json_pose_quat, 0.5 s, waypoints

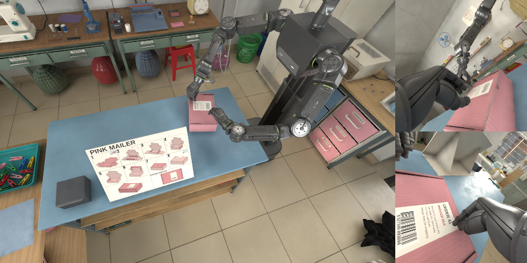R 640 -63 915, -5 9 -99, 93 37 -1, 0, tips 13 45 100, 21 38 104, 3 39 104, -11 42 102, -23 44 92. L 574 100 950, 17 -67 -72, -20 69 -69, 14, tips 13 -25 104, 18 -51 106, 4 -51 106, -11 -52 102, -23 -54 92. Base. Camera 918 670 1777, -22 -49 -84, -95 32 6
{"right": {"position": [0.640, -0.063, 0.915], "rotation": [0.045, -0.559, -0.828, -0.024], "gripper": 0.000, "thumb": [0.013, 0.045, 0.100], "index": [0.021, 0.038, 0.104], "middle": [0.003, 0.039, 0.104], "ring": [-0.011, 0.042, 0.102], "little": [-0.023, 0.044, 0.092]}, "left": {"position": [0.574, 0.100, 0.950], "rotation": [0.044, -0.125, 0.919, -0.370], "gripper": 0.014, "thumb": [0.013, -0.025, 0.104], "index": [0.018, -0.051, 0.106], "middle": [0.004, -0.051, 0.106], "ring": [-0.011, -0.052, 0.102], "little": [-0.023, -0.054, 0.092]}, "base": [0.000, 0.000, 0.000]}

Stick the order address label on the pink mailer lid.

{"right": {"position": [0.633, -0.049, 0.908], "rotation": [0.038, -0.630, -0.775, -0.030], "index": [0.017, 0.036, 0.103], "middle": [0.004, 0.038, 0.104], "little": [-0.023, 0.045, 0.092]}, "left": {"position": [0.622, 0.090, 0.933], "rotation": [0.076, -0.231, 0.919, -0.311], "gripper": 0.000, "thumb": [0.013, -0.033, 0.104], "index": [0.018, -0.042, 0.105], "middle": [0.004, -0.042, 0.105], "ring": [-0.011, -0.043, 0.102], "little": [-0.023, -0.044, 0.092]}}
